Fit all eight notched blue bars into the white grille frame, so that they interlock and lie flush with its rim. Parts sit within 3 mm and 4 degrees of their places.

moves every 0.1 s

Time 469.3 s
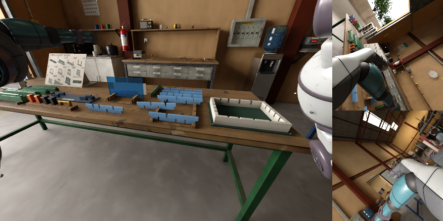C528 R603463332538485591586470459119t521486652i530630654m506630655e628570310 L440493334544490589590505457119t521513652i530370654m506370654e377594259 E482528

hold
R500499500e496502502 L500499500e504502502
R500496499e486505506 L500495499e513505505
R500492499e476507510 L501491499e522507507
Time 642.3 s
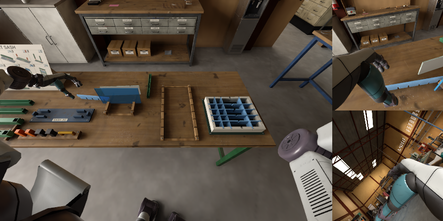C555 R659461268589485543537470412119t521486652i530630654m506630655e609594276 L352642392539592501504499400086t521497654i533390655m509391655e328536267 E524555

L511500500500502504500t500491500i500510500m500511500
L510500499500502504500t500491500i500510500m500511500
L510500499500502505500t500491500i500511500m500511500
L510499499501501505500t500491500i500511500m500511500
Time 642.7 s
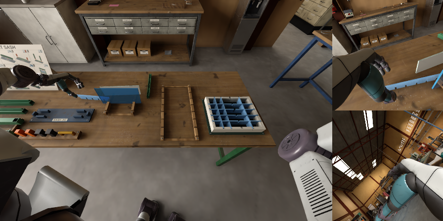C555 R659461268589485543537470412119t521486652i530630654m506630655e609594276 L355642392534594500501500400065t521487654i533402655m509403655e328533268 E524555

L511499499501501504500t500491500i500511500m500511500
L510500499500501504500t500491500i500511500m500511500
L510500499500502505500t500490500i500511500m500511500
L510501499500502505500t500489500i500506500m500505500
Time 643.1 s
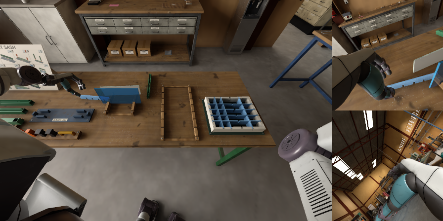C555 R659461268589485543537470412119t521486652i530630654m506630655e609594276 L360642391527596500499501400036t521475654i533417655m509418655e329530269 E524555

L511501499500502504500t500489500i500505500m500504500
L511501500500501504500t500498499i500503499
L510501500500501505500t500496499i500505499m500504499
L510501499501502505500t500497500i500501500m500501500
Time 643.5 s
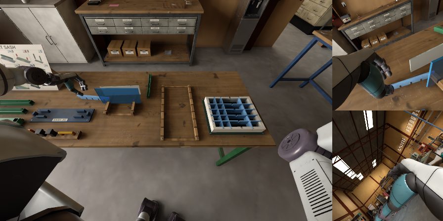C555 R659461268589485543537470412119t521486652i530630654m506630655e609594276 L364642391521598500497501400025t521468653i533422654m509422654e330528271 E524555

L511501499501502504500t500498500
L511501499500502504500t500495499i500501499m500501499
L511501499500502504500t500498500i500499500m500499500
L511501499500501505500t500498500
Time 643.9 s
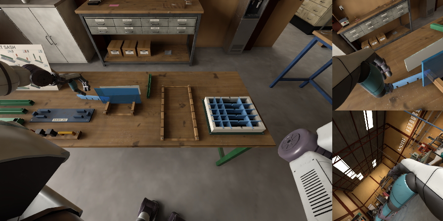C555 R659461268589485543537470412119t521486652i530630654m506630655e609594276 L368643390515599500494501400021t521464653i533422654m509422654e330527273 E524555

L510502499500501505500
L511502500501502504500
L510502500501502504500
L510502499500502505500
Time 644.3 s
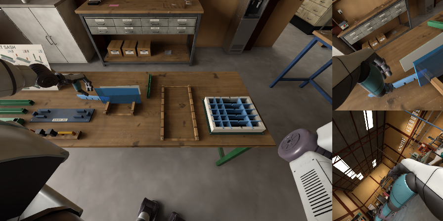C555 R659461268589485543537470412119t521486652i530630654m506630655e609594276 L372644390509600501492502400022t521463653i533421655m509421654e330528274 E524555

L510503499500501505500
L510503499500501505500
L511503499500502504500
L511502499501502504500
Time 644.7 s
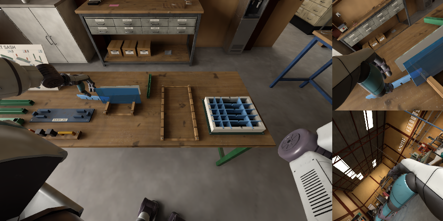C555 R659461268589485543537470412119t521486652i530630654m506630655e609594276 L376645390502600501490501401022t521463653i533421655m509421654e331529275 E524555

hold
L503500500
hold
L500500500
L499501500t500499500i500502500m500502500
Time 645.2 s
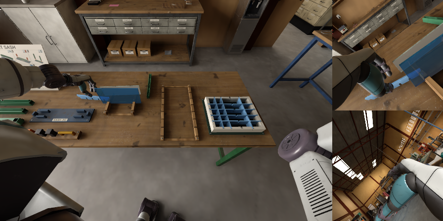C555 R659461268589485543537470412119t521486652i530630654m506630655e609594276 L377645390500600501489502401022t521463653i533421655m509421654e331530276 E524555

L499506500t500496500i500505500m500505500
L500512500t500496500
L500516500t500496500i500505500m500505500
L500517500t500496500i500505500m500505500
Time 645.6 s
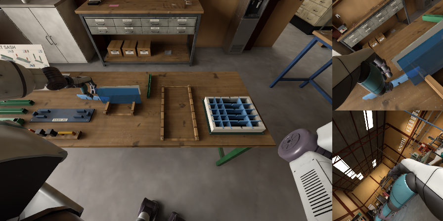C555 R659461268589485543537470412119t521486652i530630654m506630655e609594276 L377649390501600501489501401013t522459653i533426655m509426655e331531278 E524555

L499513500t500496500i500505500m500505500
L500508500t500496500i500506500m500505500
Lt500496500i500506500m500505500
Lt499500500i500504500m500502500
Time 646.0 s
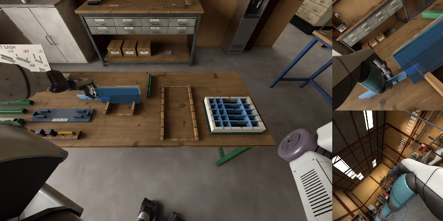C555 R659461268589485543537470412119t521486652i530630654m506630655e609594276 L377653390501600501489501401004t522456653i534432655m509432655e332532279 E524555

Lt500494498i499502498m500502498
Lt501487496i499504497m499504497
Lt502483494i499506497m499506496
hold
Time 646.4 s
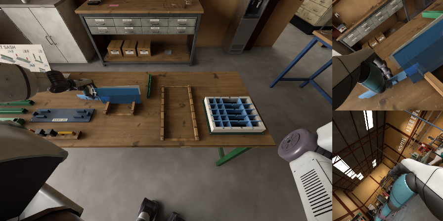C555 R659461268589485543537470412119t521486652i530630654m506630655e609594276 L377653390501600501489501401001t522454653i534432654m509432654e332532279 E524555

Li498508497m500507497
hold
Lm499508497
hold
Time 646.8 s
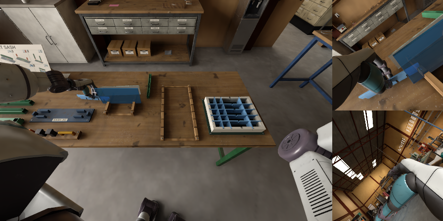C555 R659461268589485543537470412119t521486652i530630654m506630655e609594276 L377653390501600501489501401001t522454652i533432654m509432654e332532279 E524555

L500498500
L499490501
L498480501
L497471502e496494487
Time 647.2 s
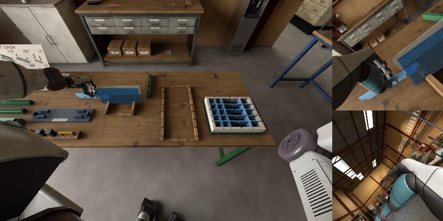C555 R659461268589485543537470412119t521486652i530630654m506630655e609593276 L377648390501600502489502401001t522454653i533432654m509433654e331530277 E524555

L495467502e496493486
L492460503e495491482
L491454503499500500500
L492449503
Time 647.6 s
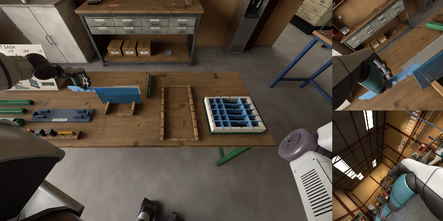C555 R659461268589485543537470412119t521486652i530630654m506630655e609593276 L373631391500600501489501401001t522454653i533432654m509433654e329527270 E524555

L495446501
L501444499e496491480
L508445496e496493480
L522452493e498497488
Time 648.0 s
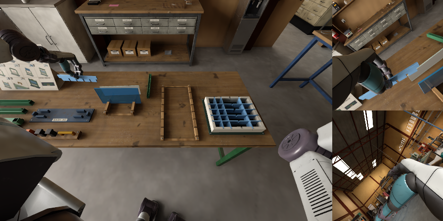C555 R659461268589485543537470412119t521486652i530630654m506630655e609593276 L374608390500600501489501401001t522454653i533432654m509433654e328522263 E524555

L535463490500501500500
L548476489500504500500
L553487489499508500500
L556495489499510500500
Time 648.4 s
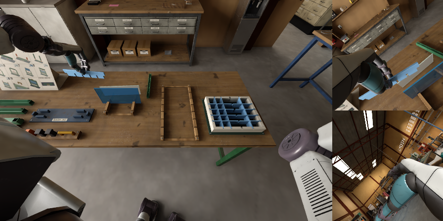C555 R659461267589485543537470412119t521486652i530630654m506630655e609593276 L391599386500600501484501401001t522454653i533432654m509433654e328522263 E524555

L556498489500511499500e503509517
L556501489500511499500e504511520
L556501490500511499500e505511523
L556503490499511500500
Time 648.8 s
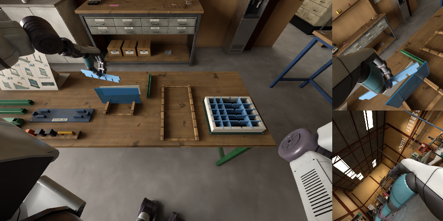C555 R659461267589485543537470412119t521486652i530630654m506630655e609593276 L417599381500600501467501406001t522454653i533432654m509433654e330526271 E524555

L556502491500511500500
L557503491500510500500
L556503491500510500500
L556503491500511499500
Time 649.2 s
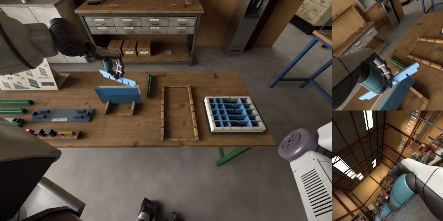C555 R659461267589485543537470412119t521486652i530630654m506630655e609593276 L440600377500600501454501411001t522454653i533432654m509433654e334531284 E524555

L556503492500511499500
L557504492500511500500
L557504492500511500500
L556504491500511500500e525516540
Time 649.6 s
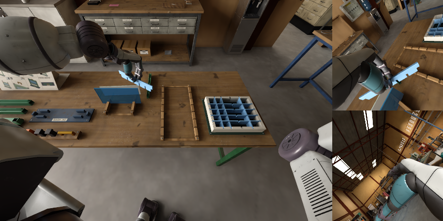C555 R659461267589485543537470412119t521486652i530630654m506630655e609593276 L463602374500600501440501420001t522454653i533432654m509433654e342538300 E524555

L555504491500510499500
L556503492500510499500
L556505492500511500500
L556504493500511500500
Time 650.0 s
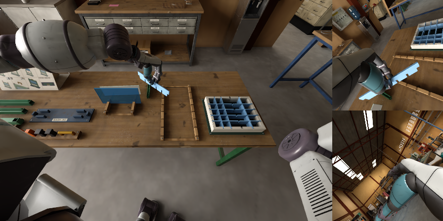C555 R659461267589485543537470412119t521486652i530630654m506630655e609593276 L486604370500600501429501430001t522454653i533432654m509433654e354545317 E524555

L556504492500511500500
L556505492500510500500e541515536
L556504492501510499500e544512534
L556504492501511499500
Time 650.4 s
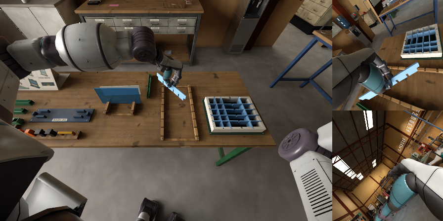C555 R659461268589485543537470412119t521486652i530630654m506630655e609593276 L509606367501600501419501441001t522454653i533432654m509433654e371552332 E524555

L556505491500511499500
L556506491500511500500
L556505492500510500500e550511526
L556506493500510500500e550508523
